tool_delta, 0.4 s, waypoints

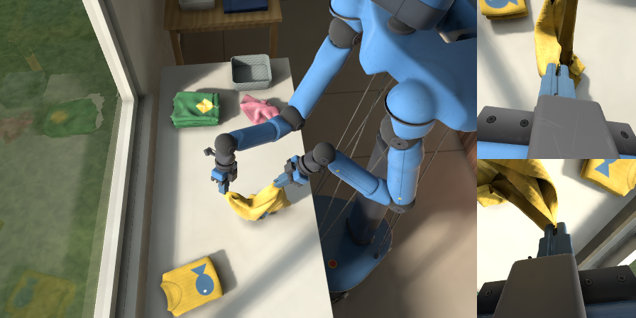R -120 1365 797, -10 97 -22, -56 -23 -80, 4. L 81 1324 794, -66 75 -3, -5 0 100, 5. Base. Camera 1676, -4 83 56, 100 5 0

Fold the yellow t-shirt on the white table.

R457511447478504481502 L537530487500514500502 B500500500
